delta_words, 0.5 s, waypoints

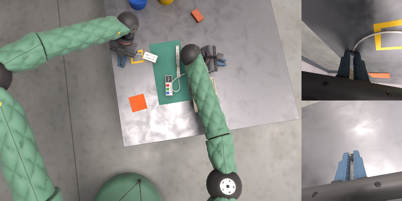R 332 1018 317, 81 59 3, 4 0 -100, 9. L -129 1020 311, -20 82 -54, 94 0 -35, 9. Camera 1036, 0 99 14, 100 0 0

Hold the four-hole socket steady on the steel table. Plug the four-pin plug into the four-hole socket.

R left 43 up 37 near 9 tipnear 3 ccw 12 tipleft 6 close 8 L down 1 ccw 1 close 9
